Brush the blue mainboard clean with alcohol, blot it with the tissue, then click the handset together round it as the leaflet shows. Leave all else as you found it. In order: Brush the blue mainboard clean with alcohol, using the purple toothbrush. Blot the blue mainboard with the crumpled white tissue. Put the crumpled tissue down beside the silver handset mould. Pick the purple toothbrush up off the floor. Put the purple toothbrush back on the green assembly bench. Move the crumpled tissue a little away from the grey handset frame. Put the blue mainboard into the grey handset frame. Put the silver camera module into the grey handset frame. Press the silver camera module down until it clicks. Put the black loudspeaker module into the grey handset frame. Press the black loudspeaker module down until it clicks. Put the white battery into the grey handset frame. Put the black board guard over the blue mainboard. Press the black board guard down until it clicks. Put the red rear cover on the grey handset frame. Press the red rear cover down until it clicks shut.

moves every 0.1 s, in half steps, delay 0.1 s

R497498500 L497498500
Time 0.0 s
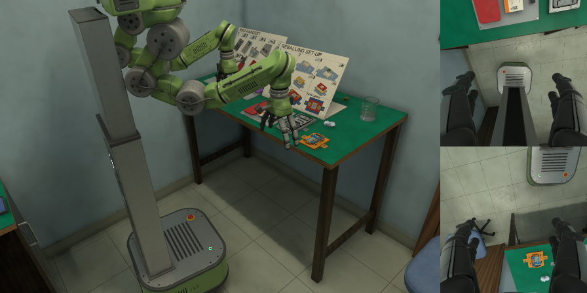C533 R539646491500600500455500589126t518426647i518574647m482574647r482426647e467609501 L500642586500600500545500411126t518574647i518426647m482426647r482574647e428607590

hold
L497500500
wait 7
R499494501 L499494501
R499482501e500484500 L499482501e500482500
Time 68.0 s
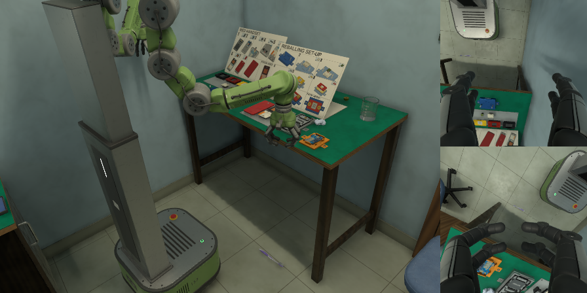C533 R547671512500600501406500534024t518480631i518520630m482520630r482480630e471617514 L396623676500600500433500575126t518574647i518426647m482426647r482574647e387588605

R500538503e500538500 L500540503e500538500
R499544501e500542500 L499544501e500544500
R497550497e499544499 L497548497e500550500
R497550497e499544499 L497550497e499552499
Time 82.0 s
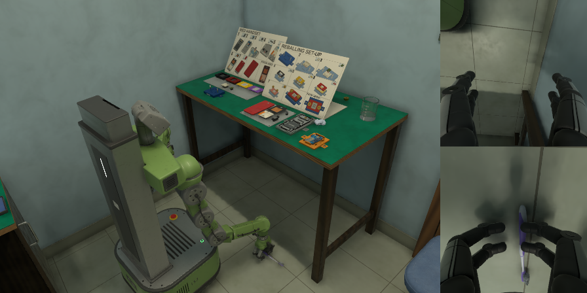C533 R534890559503600498577499563022t518480631i518518629m482519630r482480630e469801525 L396803677500600500433500575126t518574647i518426647m482426647r482574647e387769606

R508504506
R508502506
R507496507i500499499
R504488504i500498499
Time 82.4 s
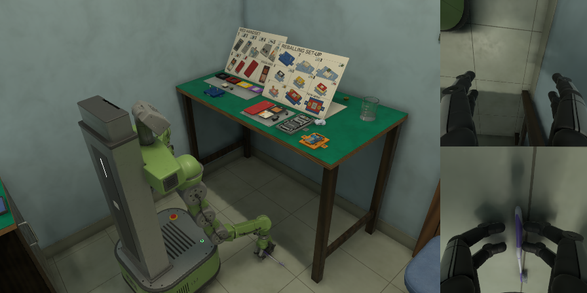C533 R535891561502600498577500563027t518480631i518523632m482520631r482480630e471800527 L397803677500600500433500575126t518574647i518426647m482426647r482574647e387769606

R501480501
R499476499i500498499
R495476494
R495484494
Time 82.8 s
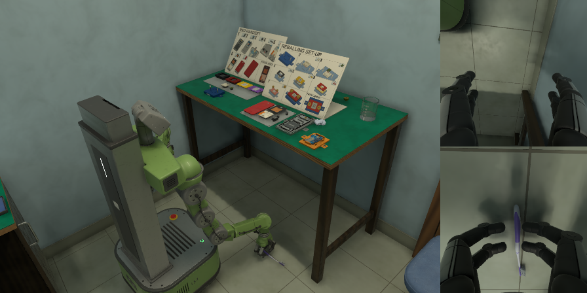C533 R535887561503600498577499563025t518480631i518521631m482520631r482480630e471801526 L396803677500600500433500575126t518574647i518426647m482426647r482574647e387769606

R499492499
hold
hold
hold
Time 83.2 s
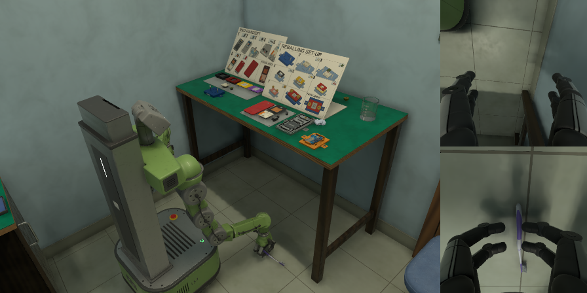C533 R535885561503600498577500563024t518480631i518520631m482520631r482480630e469801525 L396803677500600500433500575126t518574647i518426647m482426647r482574647e387769606

hold
R503500500
hold
hold
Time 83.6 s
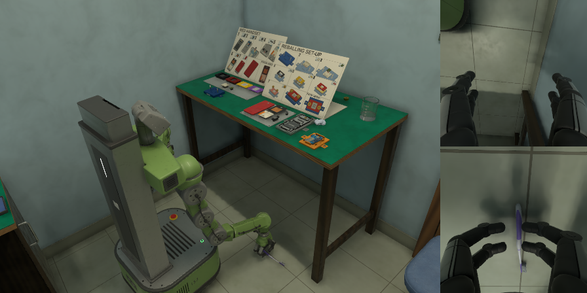C533 R535886561503600498577500563024t518480631i518520631m482520631r482480630e470801526 L396803677500600500433500575126t518574647i518426647m482426647r482574647e387769606

hold
R493506495
R486512491
R486516491
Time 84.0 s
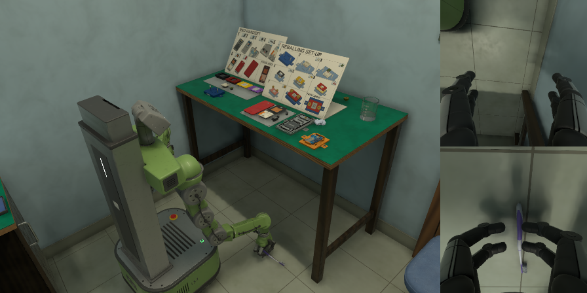C533 R535886560503600498577500563024t518480631i518520631m482520631r482480630e469801525 L396803677500600500433500575126t518574647i518426647m482426647r482574647e387769606

R492516494
R496514496
R499512499
R504506502
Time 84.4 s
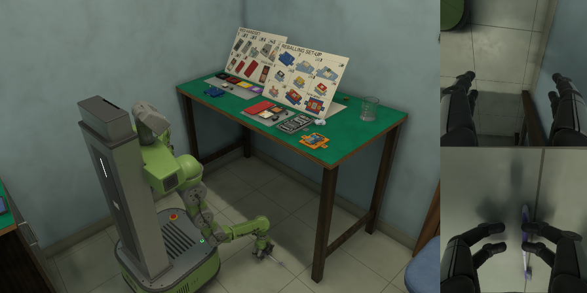C533 R533890559503600498577500563023t518480631i518519630m482520631r482480630e468801525 L396803677500600500433500575126t518574647i518426647m482426647r482574647e387769606

R507502505
R508502506i500502501
R507502507m500501500
R507502507i500503502
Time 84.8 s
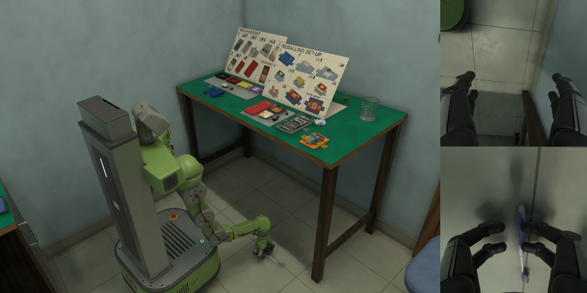C533 R534890560503600498577499563022t518480631i518518629m482519630r482480630e470801525 L396803677500600500433500575126t518574647i518426647m482426647r482574647e387769606

R508502506
R509500508i500501501
R509498508i500499500
R508496506
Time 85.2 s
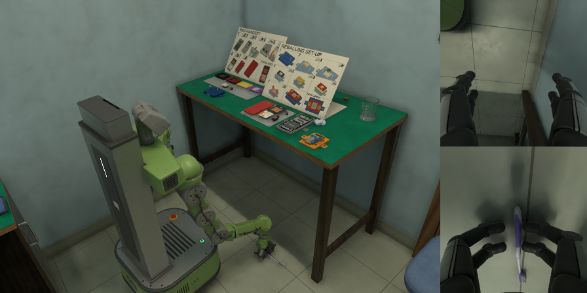C533 R536891561503600497577500563025t518480631i518521631m482520630r482480630e472800527 L396803677500600500433500575126t518574647i518426647m482426647r482574647e387769606

R504494504
R507482505
R508472506
R509472508
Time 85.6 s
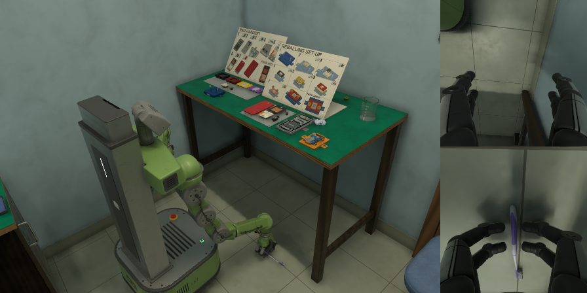C533 R538888562503600498577499563024t518480631i518520631m482520630r482480630e473800528 L396803677500600500433500575126t518574647i518426647m482426647r482574647e387769606

R511478509
R508486506
hold
R500498500
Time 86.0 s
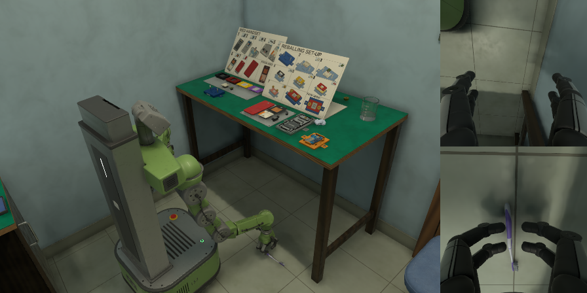C533 R539885564503600498577499563024t518480631i518520631m482520630r482480630e474799528 L396803677500600500433500575126t518574647i518426647m482426647r482574647e387769606

R500498500
R499500499
R489504491
R480508483
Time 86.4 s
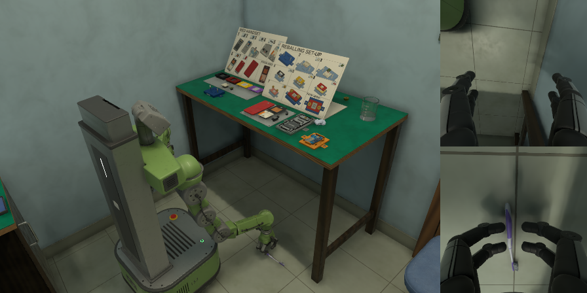C533 R539885564503600498577500563024t518480631i518520631m482520630r482480630e474799528 L396803677500600500433500575126t518574647i518426647m482426647r482574647e387769606

R472514477
R472516477
R480518483
R491518492
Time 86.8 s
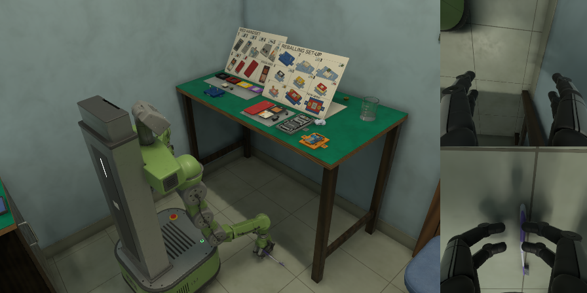C533 R533888559503600498577500563024t518480631i518520631m482520630r482480630e469801525 L396803677500600500433500575126t518574647i518426647m482426647r482574647e387769606

R497516497
R500512500
Ri500503501
hold
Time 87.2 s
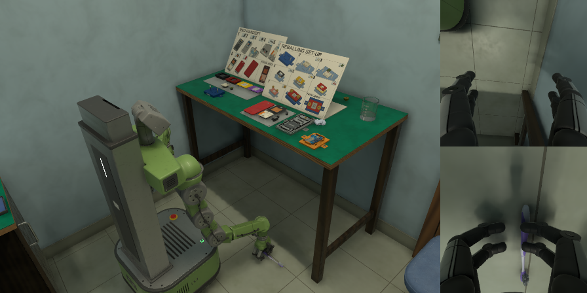C533 R533890559503600498577499563022t518480631i518518629m482520630r482480630e468801525 L396803677500600500433500575126t518574647i518426647m482426647r482574647e387769606

Ri500503502m500500501
Ri500504502
hold
R497496500
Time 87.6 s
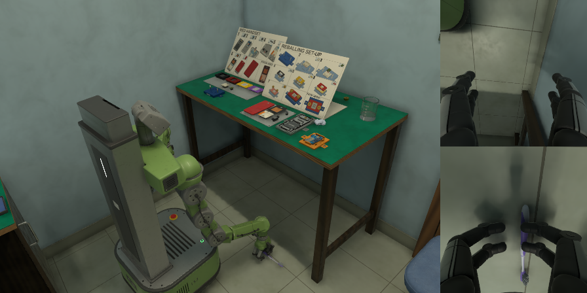C533 R533890559503600498577499563022t518480631i518518629m482520630r482480630e468801525 L396803677500600500433500575126t518574647i518426647m482426647r482574647e387769606

R496492498i500504503
R492494494
R488498489i500499500
R489506491
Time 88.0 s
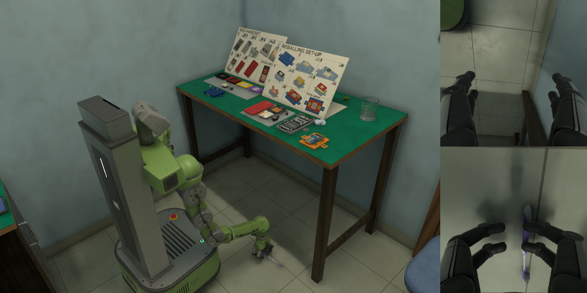C533 R532890558503600498577499563026t518480631i518522632m482520631r482480630e467802524 L396803677500600500433500575126t518574647i518426647m482426647r482574647e387769606

R499510499
R505508503i500499499
R508502506
R509502508
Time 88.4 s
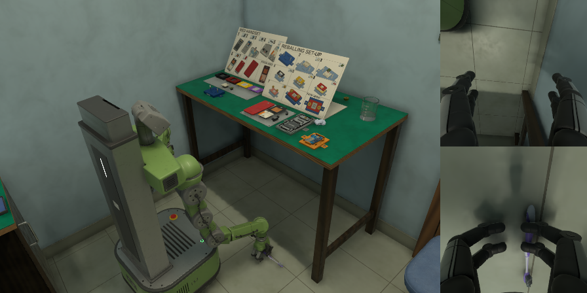C533 R531891558503600498577499563022t518480631i518518629m482519630r482480630e466802524 L396803677500600500433500575126t518574647i518426647m482426647r482574647e387769606

R509502508
R511500509i500504503m500503501
R511500509i500505504m500504502
R508502509i500506504m500504502
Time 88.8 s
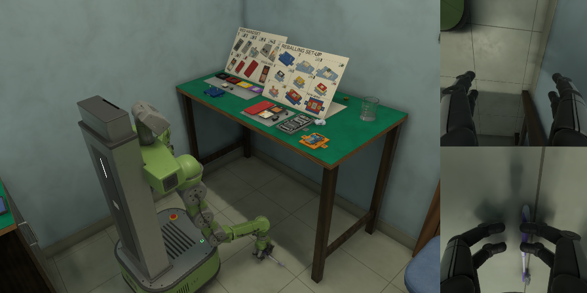C533 R534890559503600498577499563021t518480631i518517629m482518630r482480630e469801525 L396803677500600500433500575126t518574647i518426647m482426647r482574647e387769606

R508504509m500504502
R509504508i500506504
R509504508i500506504m500501500
R509502508499500501500i500501500m500499499
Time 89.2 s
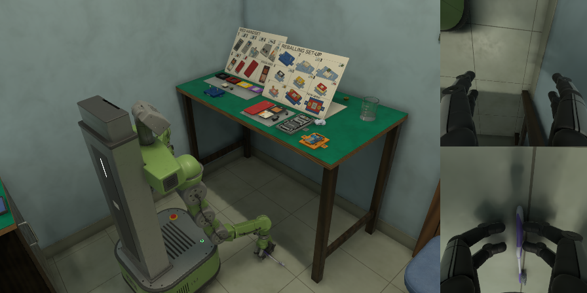C533 R535891561503600498577499563025t518480631i518521631m482522631r482480630e471800527 L396803677500600500433500575126t518574647i518426647m482426647r482574647e387769606

R509500508i500498498m500498499
R508498506i500497498
R507492505
R507480505
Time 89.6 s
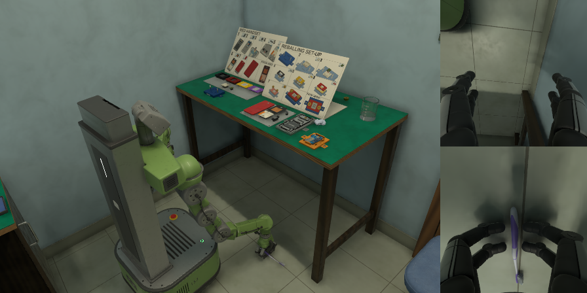C533 R537891562502600497577501563025t518480631i518521631m482521631r482480630e474799528 L396803677500600500433500575126t518574647i518426647m482426647r482574647e387769606

R508470506
R511470509
R512474511
R508484506
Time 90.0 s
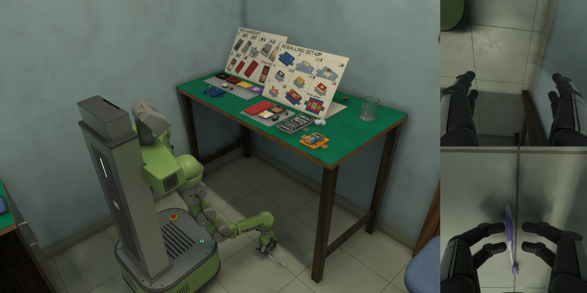C533 R539886564502600497577500563025t518480631i518521631m482520631r482480630e474799529 L396803677500600500433500575126t518574647i518426647m482426647r482574647e387769606

hold
R500498500
hold
R497500500
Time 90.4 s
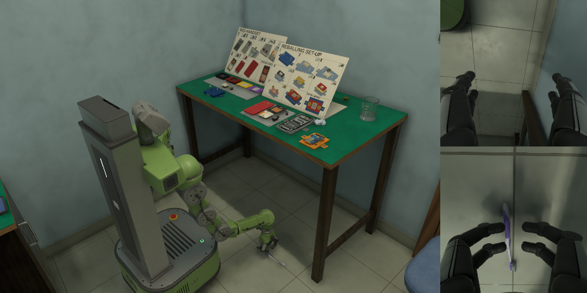C533 R540884564502600497577500563025t518480631i518521631m482520631r482480630e475799529 L396803677500600500433500575126t518574647i518426647m482426647r482574647e387769606

R489504491
R478508482
R469512474
R463514471
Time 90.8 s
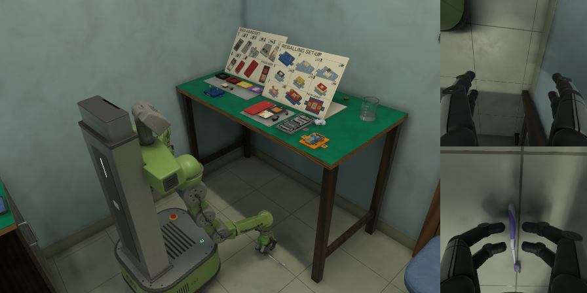C533 R538885563502600497577500563025t518480631i518521631m482520631r482480630e473800528 L396803677500600500433500575126t518574647i518426647m482426647r482574647e387769606

R472518477
R484518488
R495516497
R501512501
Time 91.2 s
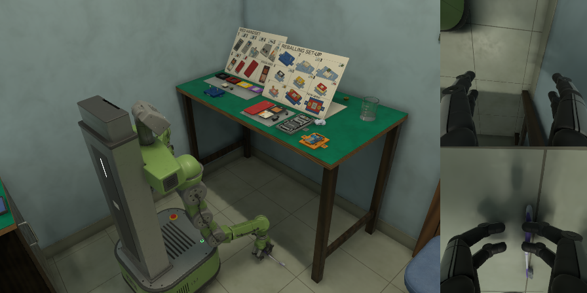C533 R532889558502600497577500563025t518480631i518520631m482520631r482480630e467801524 L396803677500600500433500575126t518574647i518426647m482426647r482574647e387769606

R507506505
R508504506
R509504508
R509504508i500504503
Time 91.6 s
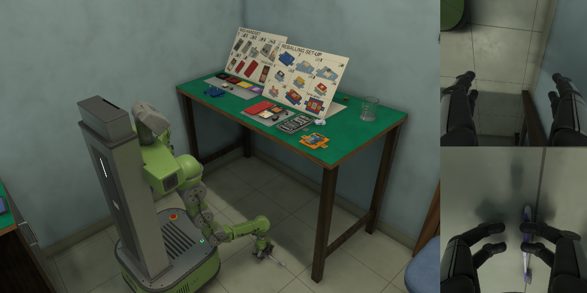C533 R533890559502600497577500563021t518480631i518517628m482519630r482480630e469801525 L396803677500600500433500575126t518574647i518426647m482426647r482574647e387769606

R508504506i500506504m500502502
R507504505
Ri500506504m500503502
Ri500507505m500504503
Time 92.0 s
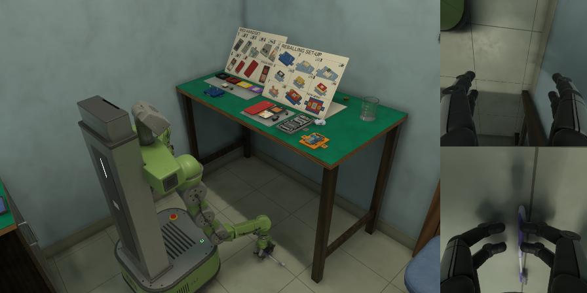C533 R535890560502600497577500563021t518480631i518517629m482518629r482480630e471800526 L396803677500600500433500575126t518574647i518426647m482426647r482574647e387769606

Ri500506504m500502501
Ri500506504
Rt500497500i500507503m500502499r500497500
R500496500t500492500i500508500m500507499r500492500
